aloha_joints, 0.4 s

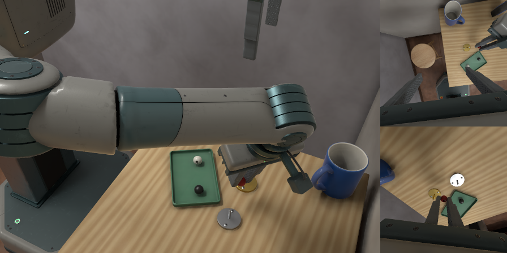R joints 96 24 -106 64 -59 83 -99, 695 -141 74, -25 24 -94, -71 -70 1, 19. L joints 111 18 -93 81 109 -96 63, 646 59 271, 0 0 -100, 0 -100 0, 128. Torso joints 626. Camera 811 -605 668, -31 65 -70, 90 43 0
[1.932, 0.318, -1.631, 1.408, 1.898, -1.679, 1.100, 1.00, 1.672, 0.417, -1.853, 1.120, -1.034, 1.447, -1.732, 0.15, 0.626]

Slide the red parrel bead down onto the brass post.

[1.931, 0.318, -1.631, 1.409, 1.898, -1.678, 1.100, 1.00, 1.647, 0.339, -1.840, 1.094, -1.042, 1.417, -1.682, 0.00, 0.626]
